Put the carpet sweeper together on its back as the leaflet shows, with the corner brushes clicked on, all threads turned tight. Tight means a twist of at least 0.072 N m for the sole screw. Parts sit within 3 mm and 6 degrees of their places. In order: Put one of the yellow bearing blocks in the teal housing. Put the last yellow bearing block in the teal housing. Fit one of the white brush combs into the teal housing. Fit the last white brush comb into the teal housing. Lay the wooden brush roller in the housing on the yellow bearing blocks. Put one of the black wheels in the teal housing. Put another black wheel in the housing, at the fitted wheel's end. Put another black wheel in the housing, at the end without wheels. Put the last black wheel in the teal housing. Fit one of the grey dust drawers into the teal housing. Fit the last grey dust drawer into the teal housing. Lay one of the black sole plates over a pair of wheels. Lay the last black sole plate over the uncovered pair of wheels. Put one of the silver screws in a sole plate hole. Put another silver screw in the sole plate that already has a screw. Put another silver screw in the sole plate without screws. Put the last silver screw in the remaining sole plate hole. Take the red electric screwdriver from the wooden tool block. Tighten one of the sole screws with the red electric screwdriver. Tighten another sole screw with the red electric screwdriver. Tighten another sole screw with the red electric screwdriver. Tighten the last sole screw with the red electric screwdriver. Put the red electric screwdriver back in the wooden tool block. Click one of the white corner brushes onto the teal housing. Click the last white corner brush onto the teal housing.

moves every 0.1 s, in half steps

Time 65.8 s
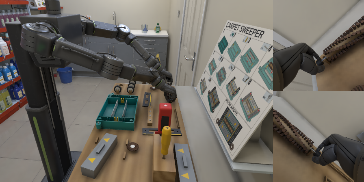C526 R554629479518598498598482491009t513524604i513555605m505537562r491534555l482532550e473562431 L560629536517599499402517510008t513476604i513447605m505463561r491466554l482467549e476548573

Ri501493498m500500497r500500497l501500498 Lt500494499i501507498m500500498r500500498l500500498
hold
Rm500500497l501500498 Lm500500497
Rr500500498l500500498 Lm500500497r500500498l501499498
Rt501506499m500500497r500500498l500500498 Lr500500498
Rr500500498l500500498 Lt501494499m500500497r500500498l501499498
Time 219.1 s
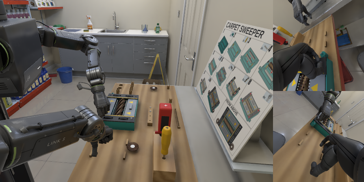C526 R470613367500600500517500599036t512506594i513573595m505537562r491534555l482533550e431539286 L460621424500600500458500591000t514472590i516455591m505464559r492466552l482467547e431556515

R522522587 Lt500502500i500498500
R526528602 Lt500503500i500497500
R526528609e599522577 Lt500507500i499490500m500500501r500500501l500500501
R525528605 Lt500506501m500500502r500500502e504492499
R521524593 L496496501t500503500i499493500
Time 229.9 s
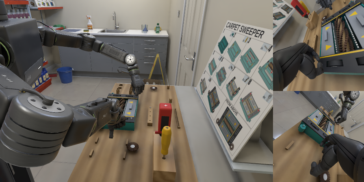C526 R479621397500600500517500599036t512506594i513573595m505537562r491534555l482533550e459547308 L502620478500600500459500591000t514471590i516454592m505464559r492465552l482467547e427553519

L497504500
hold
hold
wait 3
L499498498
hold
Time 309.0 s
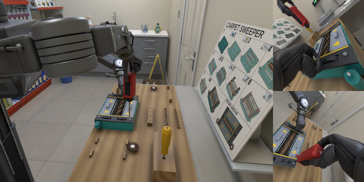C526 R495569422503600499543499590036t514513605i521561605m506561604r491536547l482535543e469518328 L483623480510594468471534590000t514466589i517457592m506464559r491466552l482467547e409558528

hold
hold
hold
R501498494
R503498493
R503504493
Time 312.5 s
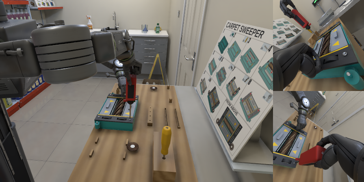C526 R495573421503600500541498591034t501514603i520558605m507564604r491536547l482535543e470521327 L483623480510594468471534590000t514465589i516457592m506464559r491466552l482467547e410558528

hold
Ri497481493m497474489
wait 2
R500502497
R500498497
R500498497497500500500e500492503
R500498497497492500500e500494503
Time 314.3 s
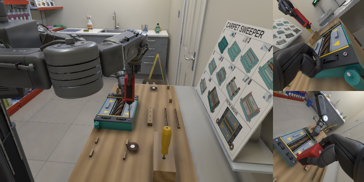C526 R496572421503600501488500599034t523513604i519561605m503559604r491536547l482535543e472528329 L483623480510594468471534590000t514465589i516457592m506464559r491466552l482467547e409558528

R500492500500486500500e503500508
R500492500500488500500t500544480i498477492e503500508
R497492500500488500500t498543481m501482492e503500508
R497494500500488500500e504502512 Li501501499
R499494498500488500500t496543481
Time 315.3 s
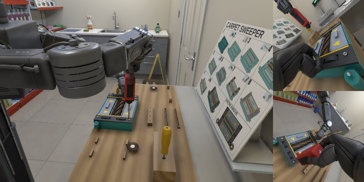C526 R496572421503600502473499596034t521514605i517562605m505560605r491536547l482535543e472529331 L483623480510594468471534590000t514465589i516456592m506464559r491466552l482467547e409558528

Rt493543481i501477493
hold
Rt496543481m499479491
R500480497
R502454496500502500500
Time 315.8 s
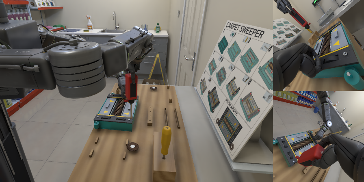C526 R496570421503600502473499596035t508514604i519561605m504563605r491536547l482535543e472529331 L483623480510594468471534590000t514465589i516456592m506464559r491466552l482467547e409558528

R512428482500506500500
R526416464500510500500e490464483
R546424440499516498500t508542482i499479493m500476489e486464473
R561446423499522498500e482478461
R570472409499526498500e482494457 L498488497500500500500
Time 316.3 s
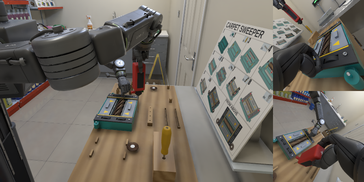C526 R505555410504600501484500599035t508514604i520561605m503563605r491536547l482535543e470523327 L483623480510594468471534590000t514465589i516456592m506464559r491466552l482467547e409558528

R574486404499528498500e480498458 L498460497504500502500
R576494402499530498500t508543482m501477490 L499440496520500508500
R574498404499530498500 L499438491542502514500e519436509
R569508407499528498500 L499454491550500516500e530438501
R566526409499526498500 L500476493544500513500i500502499e537452493
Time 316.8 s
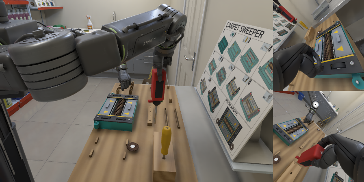C526 R521556389504600500506500600035t509514604i520561605m504563605r491536547l482535543e466523318 L483613479503600490469510595000t514467590i516457591m506464559r491466552l482467547e411548530

R552542429499520498500 L500490497529500509500e529474492
R534552454499514498500t508543482i497479493 L500496500515500504500t500499500
R515542480
R503524493
hold
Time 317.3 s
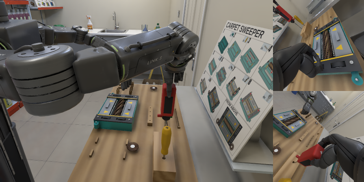C526 R528565381505600499514500599036t512513604i518561605m504562605r491536547l482535543e465528315 L484613479500600500469500595000t514467590i516457591m506464559r491466552l482467547e414544529

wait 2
Li500502499
Lt500498500i500503499
R496496501
R494496502
hold
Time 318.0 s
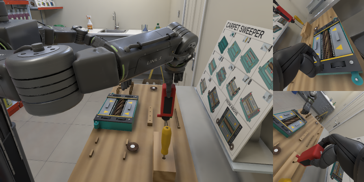C526 R528565381505600499514500599036t513513604i518561605m504562605r491536547l482535543e465528315 L484613479500600500469500595000t514466590i516457592m506464559r491466552l482467547e414545529

Lt501498499
hold
hold
R494504502
R492510503 Lt501499499
R494516502t503544481 Li501502498
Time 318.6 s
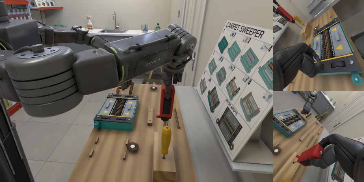C526 R527566381505600499514500599036t513513604i518561605m504562605r491536547l482535543e465528315 L484613479500600500469500595000t514466590i516457592m506464559r491466552l482467547e414545529

R496518501
R497518500 Li500502499
R497518500 Lt500499500
R496516498
R496512498
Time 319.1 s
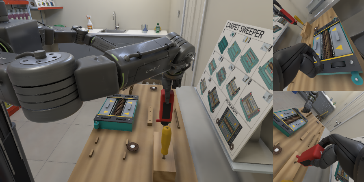C526 R527571381505600499514500599035t512513604i518561605m504562605r491536547l482535543e465530314 L484613479500600500469500595000t514467590i516457592m506464559r491466552l482467547e414545529

R497506500
hold
hold
hold
R496510498
R496524498 Lt500498500
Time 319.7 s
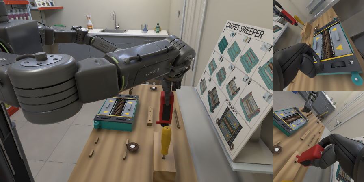C526 R527572381505600499514500599035t512513604i518561605m504562605r491536547l482535543e465531314 L484613479500600500469500595000t514467590i516457592m506464559r491466552l482467547e414545529

R495536496
R495538496503498500500
R495536496
R498534497
R498526497
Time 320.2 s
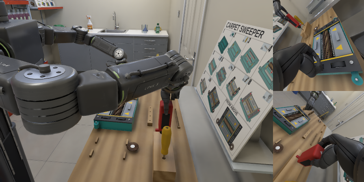C526 R527582381504600500513499599035t512513604i518561605m504562605r491536547l482535543e464536314 L484613479500600500469500595000t514466590i516457592m506464559r491466552l482467547e414545529

R496518498
R497510500e503500505
Lt501499499
R497498500
hold
hold
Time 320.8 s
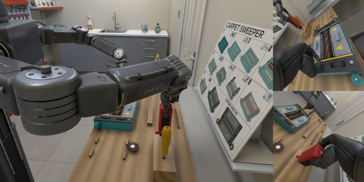C526 R527584381504600500513499599036t512513604i518561605m504562605r491536547l482535543e464536314 L484613479500600500469500595000t515467590i516457592m506464559r491466552l482467547e414545529

R497498500t501524494i500489497m500488496
Rt501500500i500499500m500499500 Lt500498499
Rt500499500i500501500m500501500
Rt500499500i500502500m500502500
Rt500500499i500502500m500502500
Rt500499499i500503500m500502500
Rt500493499i500508500m500508500r500498502l500499503
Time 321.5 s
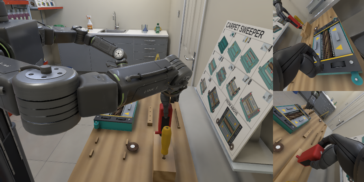C526 R527584381504600500513499599042t512510604i518564605m504565605r491536547l482535543e464536314 L484613479500600500469500595000t514466590i516457592m506464559r491466552l482467547e414545529

Rt501491500i501512500m501512500r501498503
Rt501495500i501508500m501510500r500498506l501498505
Rt501499501i501503500m501504500l500500503
R497490500m501499500r500499503l500500502
R497472500t500502500r500500502l500500501
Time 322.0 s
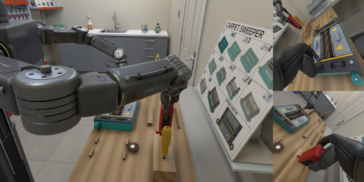C526 R527584381504600500513499599059t513504604i520574605m505575605r491533553l481534548e464536314 L484613479500600500469500595000t514466590i516457592m506464559r491466552l482467547e414545529

R497446500t500501500l500500501
R496420501500498500500t500501500r500500502
R476424512498490501500l500500501
R446454531500476503500r500500501e505480507
R419494548499464506500l501499501e505496507
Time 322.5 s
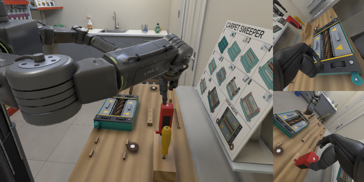C526 R523571383504600500507500600057t513505604i520574605m505574605r491533555l481534549e464531314 L484613479500600500469500595000t514466590i516457592m506464559r491466552l482467547e414544529

R406522554499458508500l501499501e508508511
R419546545499464508500e509522513
R448564530499476506500e505528511
R473568514e506528508
R490556503501496502500
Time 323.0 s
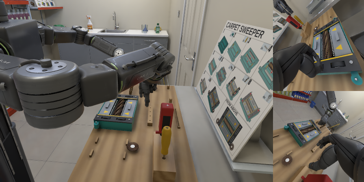C526 R509580392500600499484501599056t513505604i520574605m505574605r491533555l482533550e465535315 L483613479500600500469500595000t514466590i516457592m506464559r491466552l482467547e414545529

R496536501
hold
hold
hold
hold
B499501497
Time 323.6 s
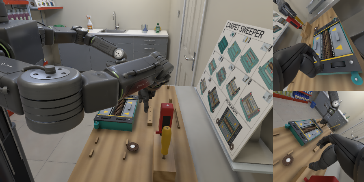C526 R509585392500600500484500599056t513505604i520574605m505574605r491533555l482533550e465537315 L484613479500600500469500595000t514466590i516457592m506464559r491466552l482467547e414545529

B495506487
B490512472
B485519457
B480524446
R494496502 B477529437
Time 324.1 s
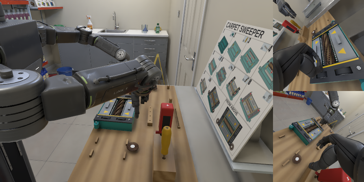C526 R499585382500600500496500600056t513505604i520574605m505574605r491533555l482533550e446537311 L485613472500600500481500598000t514466590i516457592m506464559r491466552l482467547e421545530

B476531430
B475533427
B475533428
B476531431
L498500501 B478527437
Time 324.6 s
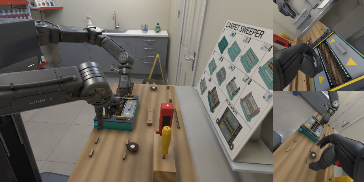C526 R474585366500600500522500598056t513505604i520574605m505574605r491533555l482533550e405537311 L484613457500600500507500600000t514466590i516457592m506464559r491466552l482467547e438545529

B481523447
B486518460
B491512474
B496505488
hold
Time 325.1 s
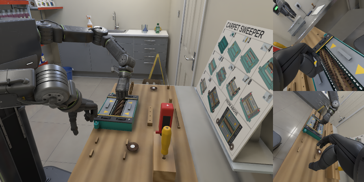C526 R460585361500600500535500594056t513505604i520574605m505574605r491533555l482533550e385537316 L482613449500600500520500598000t514466590i516457592m506464559r491466552l482467547e446545526

hold
hold
hold
hold
hold
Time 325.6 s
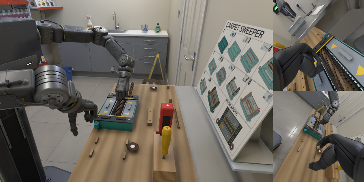C526 R460585360500600500535500594056t513505604i520574605m505574605r491533555l482533550e384537315 L482613449500600500520500598000t514466590i516457592m506464559r491466552l482467547e446545526

hold
hold
hold
hold
hold
Rm500499500
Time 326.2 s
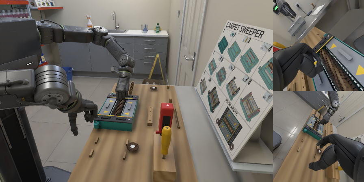C526 R460585360500600500535500594056t513505604i520574605m505574605r491533555l482533550e385537315 L482613449500600500520500598000t514466590i516457592m506464559r491466552l482467547e446545526

Rt500497500i499504500m499490497
Rt500491500i496509500m499472485
Rt500487500i494513499m499467470
Rt500488499i494511498m500476465
Rm501489476
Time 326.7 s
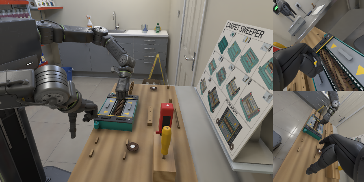C526 R460585360500600500535500594059t513491604i514588604m504539572r491533555l482533550e385537315 L482613449500600500520500598000t514466590i516457592m506464559r491466552l482467547e446545526

Rt500497499
Rm501498494
hold
Rm500500497
hold
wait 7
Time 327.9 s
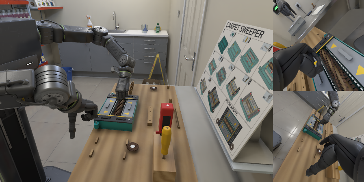C526 R460585360500600500535500594060t513490603i513588604m505537563r491533555l482533550e385537315 L482613449500600500520500598000t514466590i516457592m506464559r491466552l482467547e446545526

R510512510500508500500t500508500i500495501
R524526520500516500500t500510498i500490496
R543546533500528500500t500509497i500488492
R557560543499538498500t500507495
R566572551499544498500t500505494
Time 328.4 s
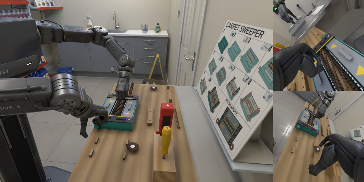C526 R469594366499600500551501586040t513502600i513574597m505537563r491533555l482533550e390539318 L482613449500600500520500598000t514466590i516457592m506464559r491466552l482467547e446545526

R571576555500548497500t500511498i500494501m500500499r500500499l500500499
R573578558500550497500t500501497i500500499m500500499r500501500l500500501e564520555
R575578557500550497500i500501499m499500500l500500501e568516565
R575578557499550496500m500500501
R574578556499550496500
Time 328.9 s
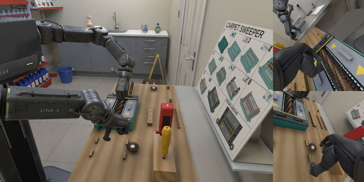C526 R486611378499600501579501561038t513505596i513574596m505537563r492534556l482533551e404544331 L482613449500600500520500598000t514466590i516457592m506464559r491466552l482467547e446545526

R568572555499546496500l500500499
R562564549498542497500
R547548538498532497500
R532534524498522497500
R515516511500512497500
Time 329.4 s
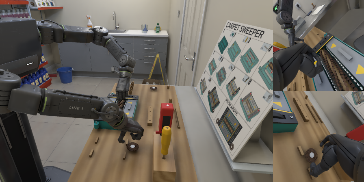C526 R497623387499600500592501540038t513504596i513574596m505537563r492534555l482533550e414549347 L482613449500600500520500598000t514466590i516457592m506464559r491466552l482467547e446545526

R505506504500506497500r500499500
R498500501
hold
hold
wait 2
R496498498
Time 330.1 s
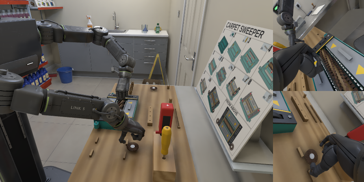C526 R498624388500600500593500538038t513504596i513574596m505537563r492533556l482533550e415550349 L482613449500600500520500598000t514466590i516457592m506464559r491466552l482467547e446545526

R495498496
hold
hold
hold
R496512501
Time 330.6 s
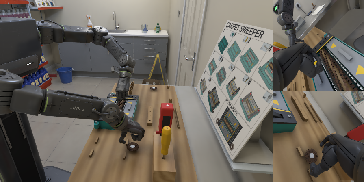C526 R498624387500600500593500538038t513504596i513574596m505537563r492533556l482533550e415550348 L482613449500600500520500598000t514466590i516457592m506464559r491466552l482467547e446545526

R496526501
R496536501
R497538500498500501500
R497532500
R497522500
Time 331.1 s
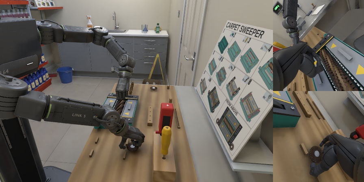C526 R498632387499600500593501538038t513504596i513574596m505537563r492533555l482533550e415555351 L482613449500600500520500598000t514466590i516457592m506464559r491466552l482467547e446545526

R497510500
hold
R496500501
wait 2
Rt500503497i500497497
Rt500505495i500495495
Rt500505496
Rt500505498i500496498
